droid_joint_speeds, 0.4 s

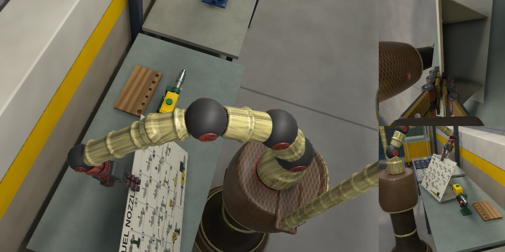R joints -18 33 27 68 4 84 -82, 545 196 358, -53 -10 -84, 83 13 -54, 2. Torso joints 424. Base. Camera 376 526 1556, 2 -46 -89, -97 -23 9

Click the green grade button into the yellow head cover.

[0.00, 0.09, -0.04, -0.10, -0.02, 0.05, -0.03, 1.00, 0.000, 0.000, 0.000, 0.000]
